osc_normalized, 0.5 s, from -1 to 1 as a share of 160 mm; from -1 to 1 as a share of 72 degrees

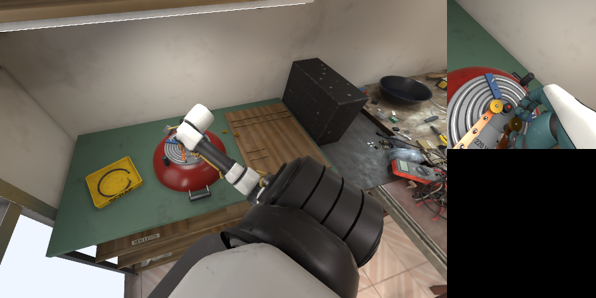R 470 -389 148, 0 0 -100, 90 -44 0, 27, tips 15 26 124, 24 68 125, 6 68 125, -10 40 61, -21 39 55. Base. Head -51 51. Camera 39 -64 732, 40 -49 -78, -78 -63 0

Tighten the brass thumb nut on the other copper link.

[-0.003, 0.002, -0.008, 0.000, 0.003, 0.726, 0.41, 0.001, -0.007, 0.000, -0.006, 0.003, 0.000, 0.000, 0.006, 0.000, 0.001, -0.001, 0.016, -0.004, 0.000, 0.015, 0.000, 0.000, 0.000, 0.000, 0.000]
